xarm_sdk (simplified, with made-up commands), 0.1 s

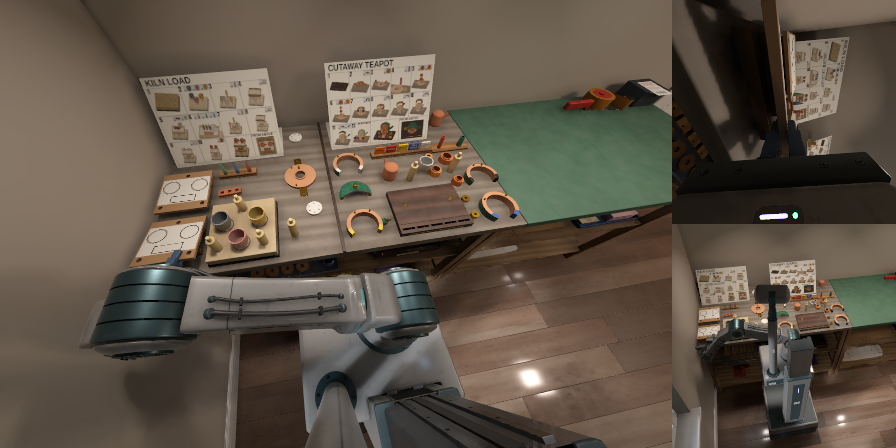R 318 544 890, 96 -17 -20, 20 0 98, 10. Base. Camera -10 139 1494, 51 -9 -86, -17 -99 0
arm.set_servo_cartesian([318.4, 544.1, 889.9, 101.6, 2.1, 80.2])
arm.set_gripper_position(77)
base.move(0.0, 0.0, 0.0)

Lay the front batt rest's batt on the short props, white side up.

arm.set_servo_cartesian([318.2, 544.4, 895.8, 101.7, 2.3, 80.2])
arm.set_gripper_position(1)
